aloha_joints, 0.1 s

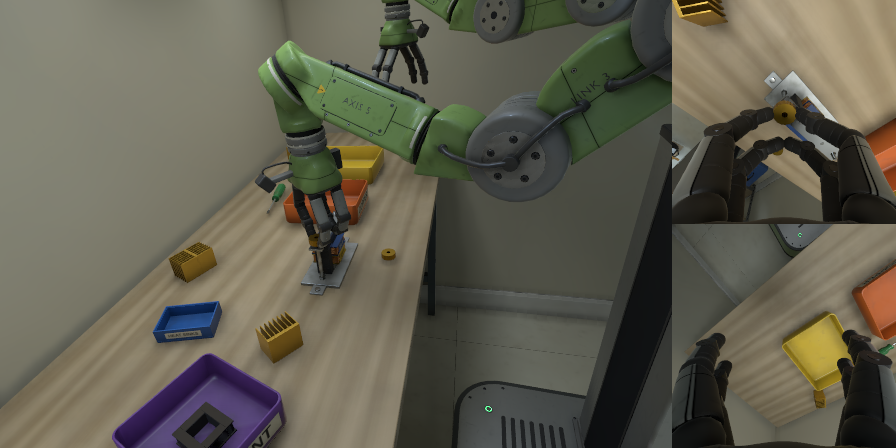R joints 36 -20 89 47 112 157 20, 408 -431 229, 0 0 -100, 55 84 0, 126, tips 18 -74 147, 18 74 147, -18 74 147, -18 -74 147. L joints -16 -11 45 76 61 -144 -150, 445 80 96, -4 -5 -100, 73 -69 0, 21, tips 19 19 146, 18 -18 146, -18 -6 142, -18 7 143. Torso joints 779. Base. Camera 212 621 435, 32 -81 -49, -95 -31 -11
[-0.271, -0.200, 0.778, 1.333, 1.062, -2.516, -2.610, 0.17, 0.019, 0.019, 0.146, 0.018, -0.018, 0.146, -0.018, -0.006, 0.142, -0.018, 0.007, 0.143, 0.620, -0.356, 1.556, 0.824, 1.958, 2.741, 0.344, 1.00, 0.018, -0.074, 0.147, 0.018, 0.074, 0.147, -0.018, 0.074, 0.147, -0.018, -0.074, 0.147, 0.779, 0.000, 0.000, 0.000]

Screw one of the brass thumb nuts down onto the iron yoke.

[-0.271, -0.202, 0.791, 1.315, 1.054, -2.502, -2.545, 0.19, 0.019, 0.020, 0.146, 0.018, -0.020, 0.146, -0.018, -0.008, 0.142, -0.018, 0.009, 0.143, 0.620, -0.356, 1.557, 0.824, 1.957, 2.741, 0.343, 1.00, 0.018, -0.074, 0.147, 0.018, 0.074, 0.147, -0.018, 0.074, 0.147, -0.018, -0.074, 0.147, 0.779, 0.000, 0.000, 0.000]
